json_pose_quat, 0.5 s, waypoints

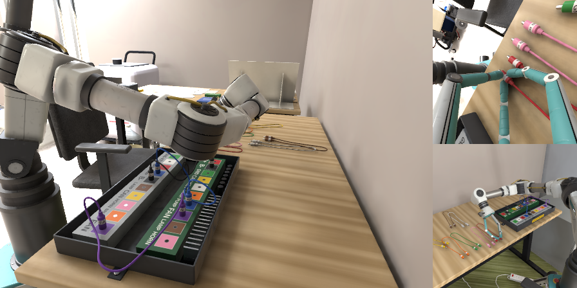R 492 -62 14, -53 47 -71, 53 -47 -71, 10, tips 0 -10 198, 11 4 199, -11 5 199. Base. Camera 187 -887 346, 44 82 -36, 89 -46 2
{"arm": {"position": [0.492, -0.062, 0.014], "rotation": [0.349, -0.843, -0.379, 0.157], "gripper": 0.010, "thumb": [0.000, -0.010, 0.198], "index": [0.011, 0.004, 0.199], "middle": [-0.011, 0.005, 0.199]}, "base": [0.000, 0.000, 0.000]}

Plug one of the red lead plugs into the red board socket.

{"arm": {"position": [0.484, -0.077, 0.058], "rotation": [0.361, -0.838, -0.376, 0.163], "gripper": 0.000, "thumb": [0.000, -0.006, 0.197], "index": [0.003, 0.002, 0.196], "middle": [-0.004, 0.002, 0.197]}}
